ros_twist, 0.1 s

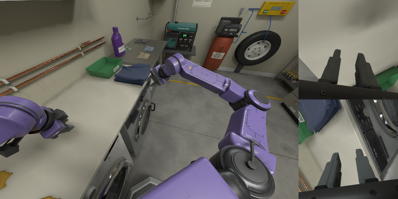R 577 -260 168, 59 30 -75, -67 -33 -67, 30. L 462 181 166, 46 -1 -89, 81 40 42, 30. Base. Head -26 46. Camera 123 -35 533, 63 -30 -72, -43 -90 0

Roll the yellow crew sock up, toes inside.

right_twist: {linear: {x: 0.000, y: 0.000, z: 0.000}, angular: {x: 0.00, y: 0.00, z: 0.00}}
right_gripper: {position: 0.030}
left_twist: {linear: {x: -0.005, y: 0.005, z: 0.007}, angular: {x: 0.00, y: 0.01, z: 0.09}}
left_gripper: {position: 0.030}
cmd_vel: {linear: {x: 0.000, y: 0.000}, angular: {z: 0.64}}
head: {pan: 0.00, tilt: 0.00}
